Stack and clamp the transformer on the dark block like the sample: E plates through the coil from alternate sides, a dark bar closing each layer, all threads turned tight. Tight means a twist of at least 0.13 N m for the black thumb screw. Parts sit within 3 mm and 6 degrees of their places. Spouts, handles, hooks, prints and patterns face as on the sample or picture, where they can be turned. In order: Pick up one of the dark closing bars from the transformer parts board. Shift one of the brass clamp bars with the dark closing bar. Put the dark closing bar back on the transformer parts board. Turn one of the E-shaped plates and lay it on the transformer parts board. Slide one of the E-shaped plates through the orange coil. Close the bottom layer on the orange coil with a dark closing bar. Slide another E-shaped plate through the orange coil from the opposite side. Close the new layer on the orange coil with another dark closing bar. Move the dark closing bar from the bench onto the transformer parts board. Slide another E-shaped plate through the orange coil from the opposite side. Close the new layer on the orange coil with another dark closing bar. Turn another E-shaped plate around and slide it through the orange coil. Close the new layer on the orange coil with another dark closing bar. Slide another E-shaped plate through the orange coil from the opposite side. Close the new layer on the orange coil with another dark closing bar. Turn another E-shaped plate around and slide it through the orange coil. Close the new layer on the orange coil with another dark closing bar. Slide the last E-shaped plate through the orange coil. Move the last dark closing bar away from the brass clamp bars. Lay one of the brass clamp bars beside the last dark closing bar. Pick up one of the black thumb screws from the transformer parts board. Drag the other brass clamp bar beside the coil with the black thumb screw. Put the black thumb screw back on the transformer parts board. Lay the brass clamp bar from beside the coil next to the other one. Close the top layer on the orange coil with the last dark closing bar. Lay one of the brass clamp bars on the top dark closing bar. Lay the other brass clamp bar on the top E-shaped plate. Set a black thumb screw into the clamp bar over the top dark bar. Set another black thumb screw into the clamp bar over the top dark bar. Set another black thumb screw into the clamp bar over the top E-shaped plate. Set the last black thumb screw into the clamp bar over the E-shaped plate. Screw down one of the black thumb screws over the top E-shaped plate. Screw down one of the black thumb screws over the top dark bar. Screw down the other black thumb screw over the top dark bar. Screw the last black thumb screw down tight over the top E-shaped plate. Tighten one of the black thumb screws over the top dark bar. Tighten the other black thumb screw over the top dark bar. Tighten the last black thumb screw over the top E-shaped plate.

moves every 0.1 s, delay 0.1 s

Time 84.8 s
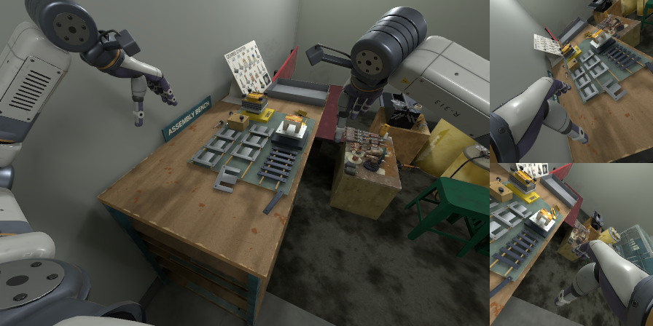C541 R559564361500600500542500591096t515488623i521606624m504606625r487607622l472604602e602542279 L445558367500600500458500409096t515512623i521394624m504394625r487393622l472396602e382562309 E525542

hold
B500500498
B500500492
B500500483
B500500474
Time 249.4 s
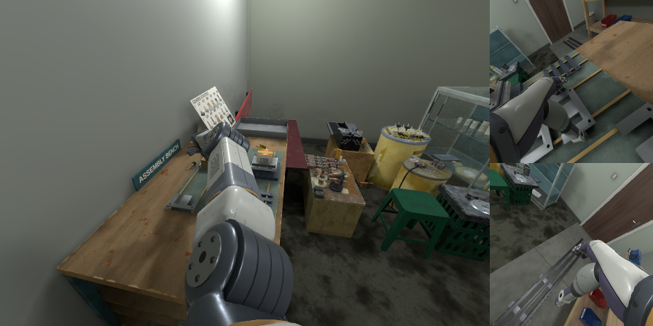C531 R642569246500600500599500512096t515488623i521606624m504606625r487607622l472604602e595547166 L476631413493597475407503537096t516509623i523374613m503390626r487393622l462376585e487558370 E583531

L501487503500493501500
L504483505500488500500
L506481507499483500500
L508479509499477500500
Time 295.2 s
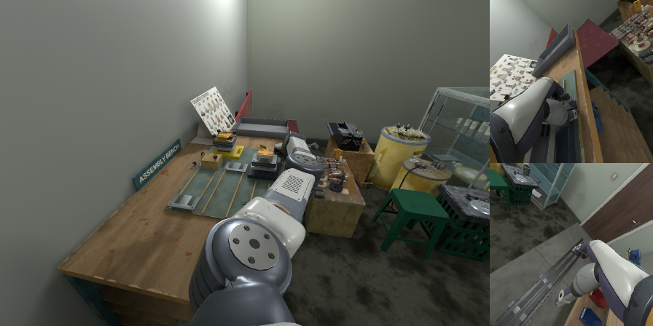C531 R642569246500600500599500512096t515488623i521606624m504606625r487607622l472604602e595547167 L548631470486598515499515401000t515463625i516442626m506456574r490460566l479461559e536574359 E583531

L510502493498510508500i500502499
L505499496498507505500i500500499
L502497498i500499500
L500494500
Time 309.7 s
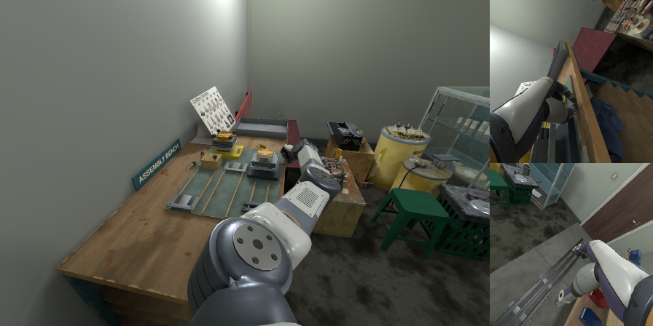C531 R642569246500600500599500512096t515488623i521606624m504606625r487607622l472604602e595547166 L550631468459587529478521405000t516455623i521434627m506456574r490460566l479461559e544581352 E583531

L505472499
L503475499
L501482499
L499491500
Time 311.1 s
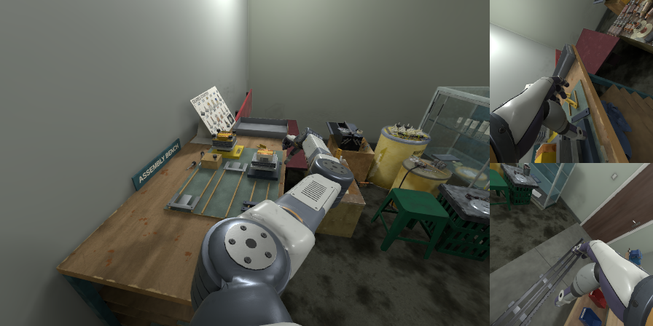C531 R642568246500600500599500512096t515488623i521606624m504606625r487607622l472604602e595547166 L552619468459587529478521405096t515516620i521381615m504399617r486422615l476442600e550574350 E583531

Lt501512491l496454482
Lt501504495r501491494l500485488
L500498500t501498502i500506505m500506505r500505505l504505504
L500490500500498499500t500489509i500512510m500512510r500511509l503510509
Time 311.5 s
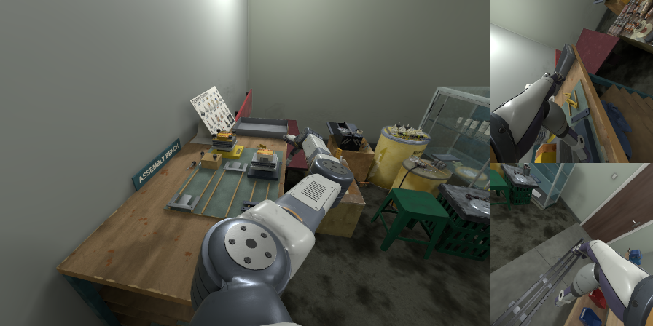C531 R642568246500600500599500512096t515488623i521606624m504606625r487607622l472604602e595547166 L552619468459587529478521405096t515535607i521371607m504370609r487370605l470378588e550574350 E583531

L499479499499494497500t500489509i500512510m500512510r500511509l502510509
L494471491498488493500t500490507i500512509m500512509r500511508l500503503
L488469480498483491500t500494503i500507504m500506503r500505503l500502502
L480478465498480489500t500496503i500505503m500505503r500505503
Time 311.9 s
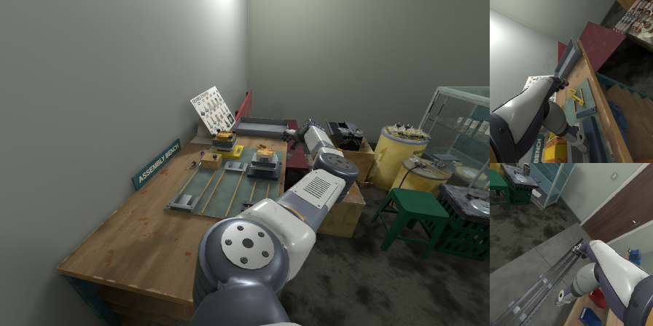C531 R642568246500600500599500512096t515488623i521606624m504606625r487607622l472604602e595547166 L550610465462590522491521403096t515524617i521385619m504384621r487384616l472388597e551569350 E583531

L473489453498477487500t500496502m500502501e536486464
L469497446499476486500t500501500i500503501
L468499445500475487500t500499499i500505502m500503501
L468500445502476487500t500501500i500500499m500501500
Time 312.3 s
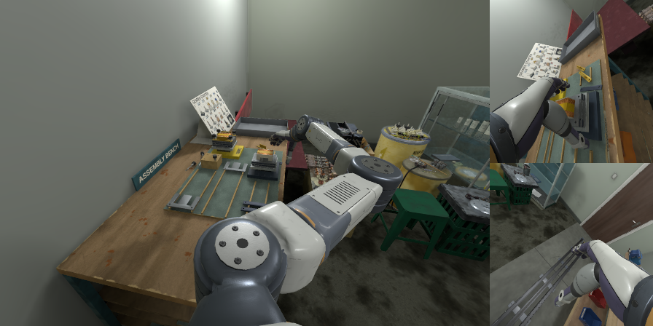C531 R642569246500600500599500512096t515488623i521606624m504606625r487607622l472604602e595547167 L539606445475596511526518405096t515520619i521389621m504387622r487387618l472390598e565564337 E583531

L468501445503476487500t500498501i500498499e521493467
L468501444504475488500m500499500e518493468
L468500444505475488500m500499500
L468501443506475489500
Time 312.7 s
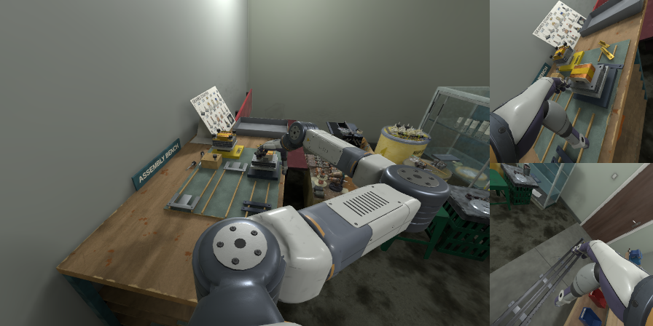C531 R642568246500600500599500512096t515488623i521606624m504606625r487607622l472604602e595547167 L527605423490599510560514421096t515519620i521388621m504388622r487387618l472390598e574561322 E583531

L469504444507476490500
L471511449508477491500
L476520457508479492500e507510475
L484530472507481493500
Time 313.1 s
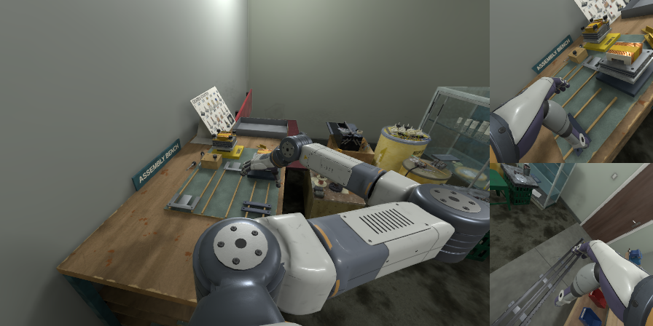C531 R642569246500600500599500512096t515488623i521606624m504606625r487607622l472604602e595547167 L515608401500598520585510448096t515518620i521388621m504388622r487387618l472390598e579562309 E583531

L493536486506483495500
L498534496505487497500
L500528499505490498500
L499519500503494498500
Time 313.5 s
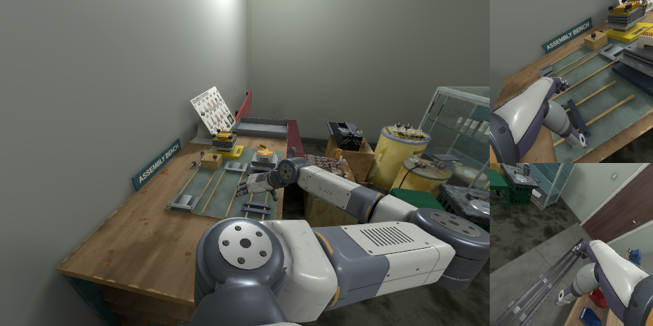C531 R642569246500600500599500512096t515488623i521606624m504606625r487607622l472604602e595547166 L512622396502596529595508468096t515518620i521388621m504388622r487387618l472390598e579571304 E583531

L500511500
L500506500
hold
L500501500
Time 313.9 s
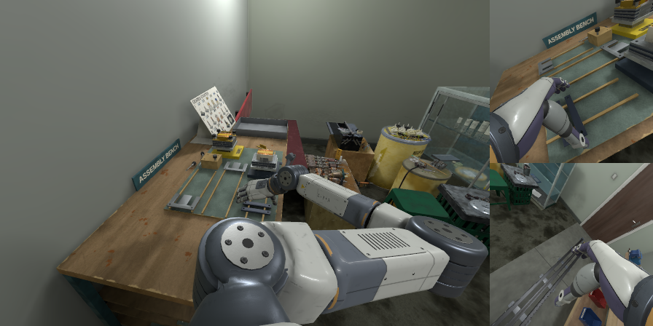C531 R642569246500600500599500512096t515488623i521606624m504606625r487607622l472604602e595547166 L512627396502595531596507472096t515518620i521388621m504388622r487387618l472390598e579575303 E583531

hold
hold
L500504500
L499508500
L499510500
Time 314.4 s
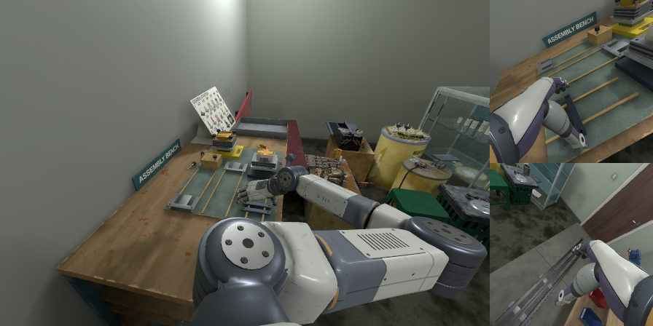C531 R642569246500600500599500512096t515488623i521606624m504606625r487607622l472604602e595547166 L512628396502595531596507472096t515518620i521388621m504388622r487387618l472390598e579575303 E583531

L500509500
L499506500
L498503500
L497501500
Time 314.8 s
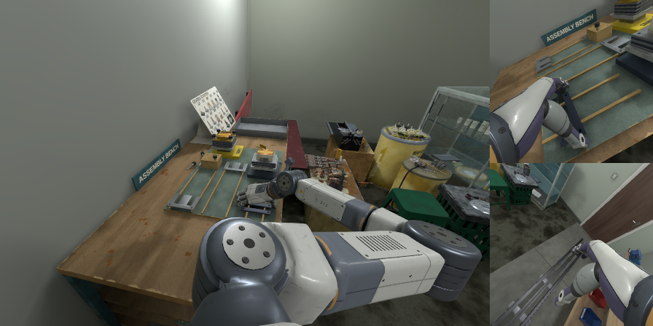C531 R642569246500600500599500512096t515488623i521606624m504606625r487607622l472604602e595547166 L511631396502595531596507472096t515518620i521388621m504388622r487387618l472390598e578578303 E583531

hold
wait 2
Lm500509502
hold
Lm500509501
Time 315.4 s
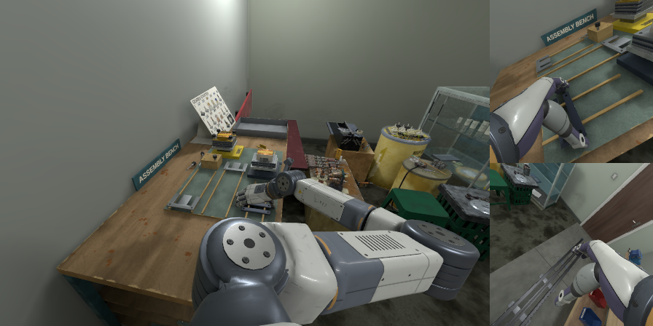C531 R642569246500600500599500512096t515488623i521606624m504606625r487607622l472604602e595547166 L511631396502595531596507472096t515518620i521388621m504390623r487387618l472390598e578578304 E583531

Lm500509501
Lm500509501
Lm499509500
Lm499509500
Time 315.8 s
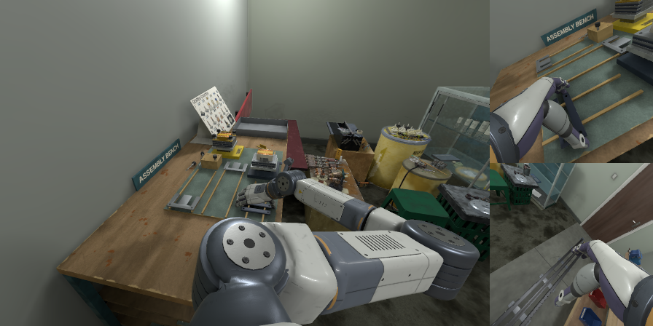C531 R642569246500600500599500512096t515488623i521606624m504606625r487607622l472604602e595547166 L511631396502595531596507472096t515519620i521388621m504400624r487387618l472390598e578578304 E583531

Lm499509500
Lm500509500
hold
Lt499497501
hold
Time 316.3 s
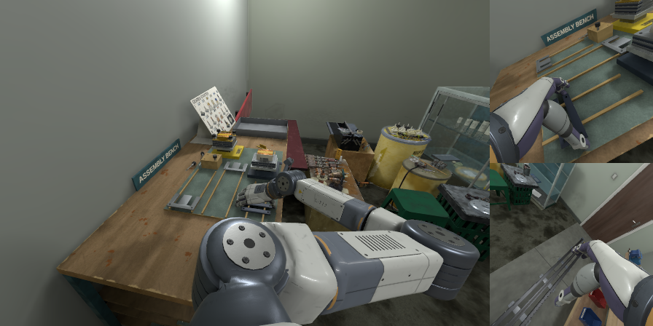C531 R642569246500600500599500512096t515488623i521606624m504606625r487607622l472604602e595547166 L511631396502595531596507472096t516521619i521388621m503402624r487387618l472390598e578578304 E583531

L500499500
L500493500
L500484500e503489500
L500475500e504483501
L500467500e504480501
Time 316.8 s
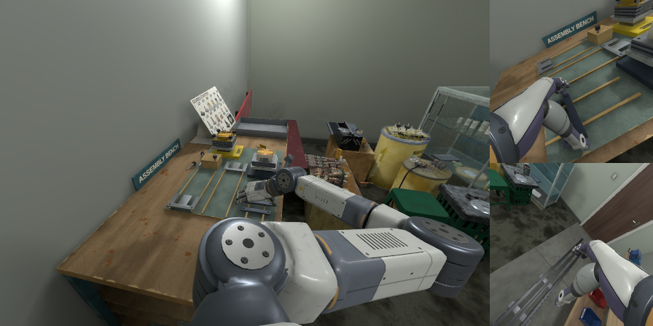C531 R642569246500600500599500512096t515488623i521606624m504606625r487607622l472604602e595547166 L511627395502595531596507472096t516521619i521388621m503402624r487387618l472390598e578576304 E583531

L500459500e504479500
L500453500e504475500
L500449503e502473504
L501449507e501472506
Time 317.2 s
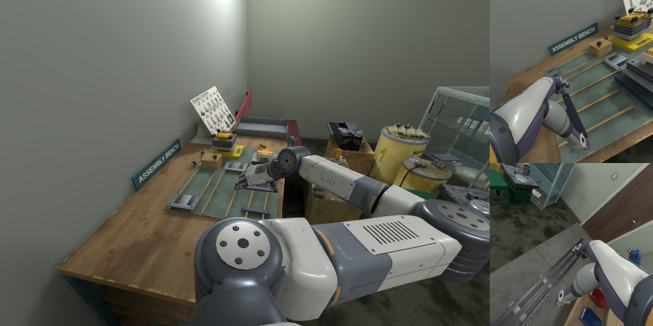C531 R642569246500600500599500512096t515488623i521606624m504606625r487607622l472604602e595547166 L511609396502595531596507472096t516521619i521388621m503402624r487387618l472390598e580566304 E583531

L503453518500499500500e498475514
L506461530
L508475542
L509488549
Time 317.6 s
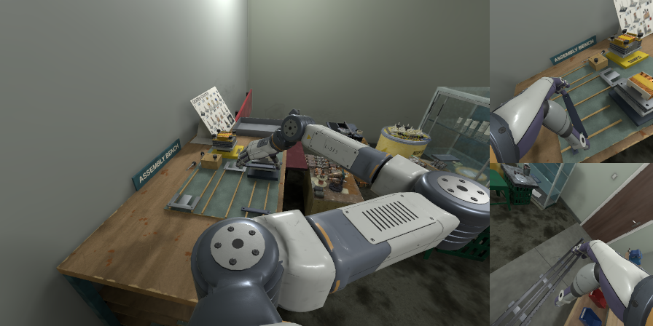C531 R642569246500600500599500512096t515488623i521606624m504606625r487607622l472604602e595547167 L513590405502595531596507473096t516521619i521388621m503402624r487387618l472390598e579557311 E583531

L510497553e484503538
L510500553e481502539
L510500553e478502539
L510500553e475503538
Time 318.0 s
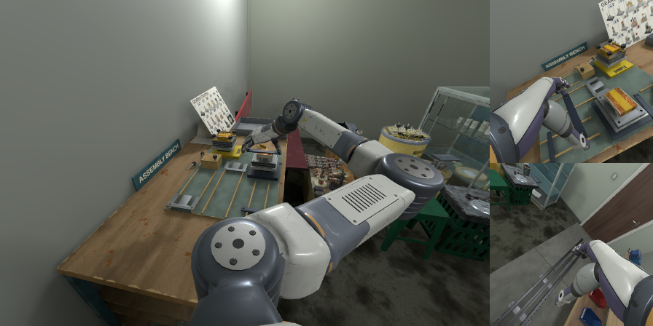C531 R642569246500600500599500512096t515488623i521606624m504606625r487607622l472604602e595547166 L517589427501595530596507473096t516521619i521388621m503402624r487387618l472390598e572557326 E583531

L510500554e471501539
L510501553e466499541
L510501551e462498540
L509502547e457498539
